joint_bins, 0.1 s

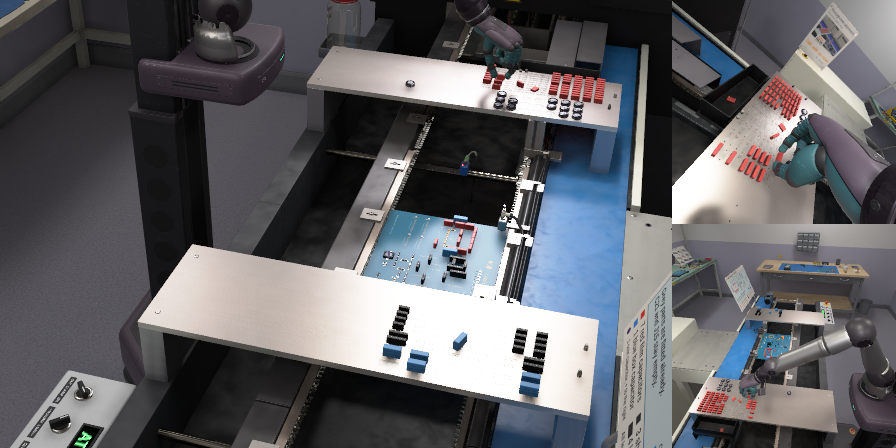R joints -27 37 -22 91 15 17 0, 655 111 280, 3 0 -100, 100 1 3, 5, tips 15 32 124, 16 61 125, 6 44 68, -10 41 60, -21 40 54. Torso joints 744. Base. Camera 823 -1840 1196, -22 79 -57, 96 27 1

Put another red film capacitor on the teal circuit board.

130 131 129 125 128 128 127 0 128 128 128 128 128 128 128 128 128 128 128 128 128 128 128 128 128 128 128
